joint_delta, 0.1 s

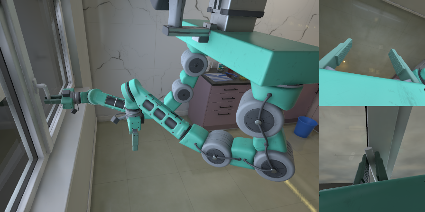R joints 13 14 8 86 41 -25 138, 732 -344 1301, 100 -1 -1, 0 97 -25, 16. L joints -42 -30 94 51 64 -152 106, 324 -56 1222, 0 0 -100, 0 -100 0, 104. Torso joints 539. Base. Camera 417 616 1791, -25 -83 -50, -97 25 6

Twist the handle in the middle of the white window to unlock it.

R531522493498538480376485 L498509496495498503500500 B500500499
